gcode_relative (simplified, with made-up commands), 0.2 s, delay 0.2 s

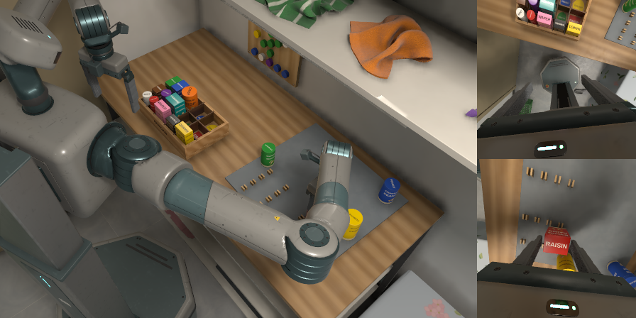R 374 -630 94, 0 0 -100, 94 -35 0, 74. L 284 11 339, 0 0 -100, 0 -100 0, 128. Base. Camera -333 -711 1177, 55 28 -79, 46 -89 0

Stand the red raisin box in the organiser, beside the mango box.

T1 G91 G1 X-0.5 Y-0.7 Z0.6 A0.1 B0.1 C-0.1 S56.7
